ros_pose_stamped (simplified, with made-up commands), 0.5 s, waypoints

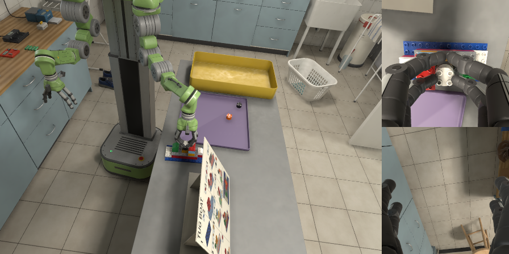R 426 -169 107, 0 0 -100, 0 100 0, 126, tips 18 -74 147, 18 74 147, -18 74 147, -18 -74 147. L 505 532 105, 19 5 -98, 20 -98 -1, 0, tips 18 9 143, 18 -7 143, -18 -18 146, -18 17 145. Base. Camera 1300 673 1044, -69 -11 -71, -24 97 8
right_pose: {position: {x: 0.4260, y: -0.1688, z: 0.1071}, orientation: {x: 0.000, y: -1.000, z: -0.001, w: 0.000}}
right_gripper: {position: 0.1261}
right_thumb: {thumb_x: 0.0184, thumb_y: -0.0738, thumb_z: 0.1467}
right_index: {index_x: 0.0184, index_y: 0.0736, index_z: 0.1467}
right_middle: {middle_x: -0.0184, middle_y: 0.0736, middle_z: 0.1467}
right_ring: {ring_x: -0.0184, ring_y: -0.0736, ring_z: 0.1467}
left_pose: {position: {x: 0.5045, y: 0.5318, z: 0.1049}, orientation: {x: -0.990, y: -0.100, z: -0.097, w: 0.013}}
left_gripper: {position: 0.0004}
left_thumb: {thumb_x: 0.0184, thumb_y: 0.0091, thumb_z: 0.1434}
left_index: {index_x: 0.0184, index_y: -0.0073, index_z: 0.1429}
left_middle: {middle_x: -0.0184, middle_y: -0.0179, middle_z: 0.1456}
left_ring: {ring_x: -0.0184, ring_y: 0.0168, ring_z: 0.1454}
base: {forward: 0.0000, left: 0.0000, turn_left: 0.000}

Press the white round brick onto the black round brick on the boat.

right_pose: {position: {x: 0.4271, y: -0.1675, z: 0.1070}, orientation: {x: 0.000, y: -1.000, z: 0.000, w: 0.000}}
left_pose: {position: {x: 0.5043, y: 0.5315, z: 0.0969}, orientation: {x: -0.991, y: -0.097, z: -0.095, w: 0.008}}
left_gripper: {position: 0.0008}
left_thumb: {thumb_x: 0.0184, thumb_y: 0.0091, thumb_z: 0.1439}
left_index: {index_x: 0.0184, index_y: -0.0070, index_z: 0.1428}
left_middle: {middle_x: -0.0184, middle_y: -0.0075, middle_z: 0.1424}
left_ring: {ring_x: -0.0184, ring_y: 0.0059, ring_z: 0.1425}
base: {forward: -0.0008, left: -0.0002, turn_left: 0.000}
